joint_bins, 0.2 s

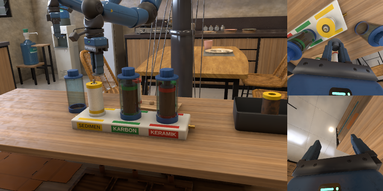R joints -7 35 79 0 -114 7, 620 -150 294, 0 0 -100, 0 100 0, 94. L joints 30 29 72 0 -101 163, 538 483 201, 1 0 -100, 23 -97 0, 23. Torso joints 830. Base. Camera 732 1419 409, -35 -88 -32, -92 39 -4

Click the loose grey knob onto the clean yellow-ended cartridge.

128 128 128 128 128 128 255 133 146 103 128 135 127 0 128 128 128 128
